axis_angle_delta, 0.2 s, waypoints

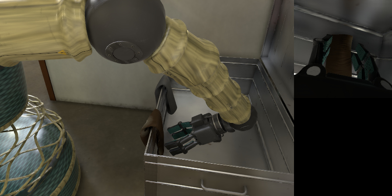R 657 93 311, -82 0 -57, -1 -100 0, 64. Camera 677 -470 858, -16 81 -56, 98 19 -1

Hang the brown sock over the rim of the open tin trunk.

position: 0.1 0.0 0.1; rotation: -0.26 0.82 0.51 0.1
